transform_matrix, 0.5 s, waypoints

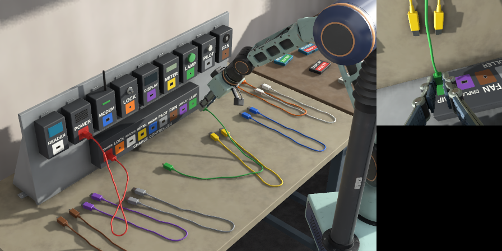R 626 365 93, 44 38 -81, -65 76 0, 15. Base. Camera -1042 616 1209, 81 -9 -58, -12 -99 0
matrix: -0.618 -0.651 0.440 0.626 -0.530 0.759 0.379 0.365 -0.581 0.001 -0.814 0.093; gripper: 0.015
base: 0.000 0.000 0.000

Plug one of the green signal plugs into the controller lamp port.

matrix: -0.617 -0.650 0.444 0.627 -0.529 0.760 0.378 0.368 -0.583 -0.002 -0.812 0.093; gripper: 0.000
